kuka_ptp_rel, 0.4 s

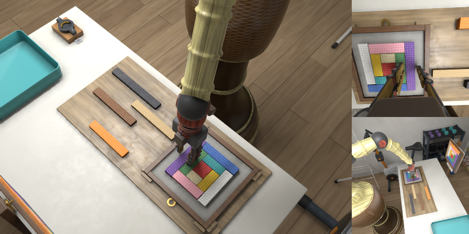R joints -8 41 37 76 0 26 26, 625 81 50, 0 0 -100, -31 -95 0, 38. Torso joints 376. Base. Camera 1104 232 1093, -48 -19 -86, -42 90 3

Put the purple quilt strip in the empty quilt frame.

PTP_REL {A1 0.25, A2 -1.56, A3 -0.11, A4 1.02, A5 -0.07, A6 0.46, A7 -1.20}
GRIP(38.6)
